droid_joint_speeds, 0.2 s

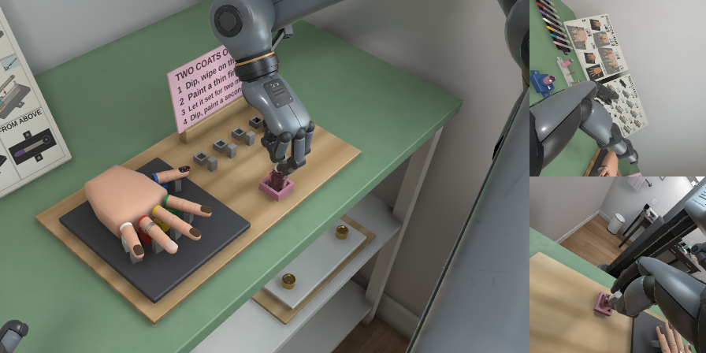R joints 70 80 -104 82 -57 85 22, 411 -367 74, 1 2 -100, -94 33 -1, 8, tips 17 34 123, 24 58 124, 6 59 125, -13 40 59. L joints -34 22 0 130 -88 22 -142, 442 168 267, 48 -86 15, -86 -43 28, 96, tips 17 13 122, 29 -106 123, 6 -107 125, -18 -107 121. Torso joints 683. Base. Camera 133 280 702, 31 -65 -69, -87 -49 8

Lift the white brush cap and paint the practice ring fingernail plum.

[0.27, -0.23, -0.06, 0.27, -1.02, 0.29, -1.03, 1.00, 0.000, 0.000, 0.000, 0.000, 0.000, 0.000, 0.000, 0.000, 0.000, 0.000, 0.000, 0.000, 0.00, -0.03, -0.02, -0.03, 0.04, 0.01, -0.08, 0.00, 0.000, 0.000, 0.000, 0.000, 0.000, 0.000, 0.000, 0.000, 0.000, 0.000, 0.000, 0.000, 0.011, 0.000, 0.000, 0.00]
